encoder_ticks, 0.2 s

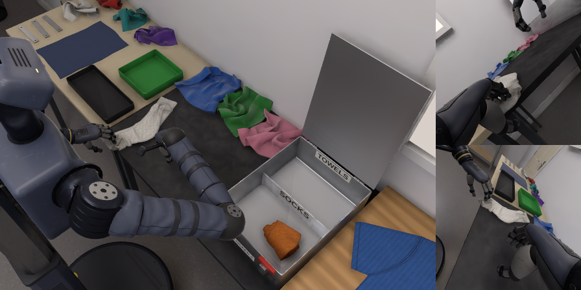R joints 57 33 -82 115 54 -56 11, 405 18 914, 0 0 -100, 33 94 0, 50, tips 15 14 124, 21 80 125, 4 79 125, -13 80 121, -28 82 109. L joints -19 76 -56 120 -76 -43 126, 303 282 807, 42 -12 -90, -85 29 -44, 51, tips 15 -14 125, 21 -79 126, 4 -80 126, -12 -80 121, -27 -82 109. Torso joints 762. Base. Camera -26 -738 2062, 41 46 -79, 73 -68 -1
2694,2421,1115,3359,2659,1413,2174,50,15,14,124,21,80,125,4,79,125,-13,80,121,-28,82,109,1834,2907,1415,3411,1182,1561,3480,51,15,-14,125,21,-79,126,4,-80,126,-12,-80,121,-27,-82,109,762,0,0,2048

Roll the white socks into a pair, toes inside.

2695,2420,1115,3359,2659,1413,2174,50,15,14,124,21,80,125,4,80,125,-13,80,121,-28,81,109,1813,2860,1402,3339,1007,1492,3606,48,15,-14,125,21,-79,126,5,-76,126,-12,-80,121,-27,-82,109,762,0,0,2048
